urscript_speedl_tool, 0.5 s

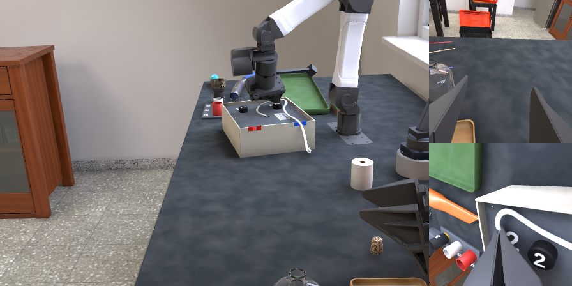R 165 395 1437, -1 83 56, 26 54 -80, 1. L 212 351 673, -93 24 28, 31 6 95, 75. Camera 478, -2 34 94, 100 5 0

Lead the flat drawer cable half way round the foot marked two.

speedl(in_tool([0.000, -0.013, -0.002, 0.07, 0.01, 0.01]), a=5) # right
rq_move(198) # right
speedl(in_tool([0.026, 0.080, 0.028, -0.28, -0.02, 0.47]), a=5) # left
rq_move(27) # left
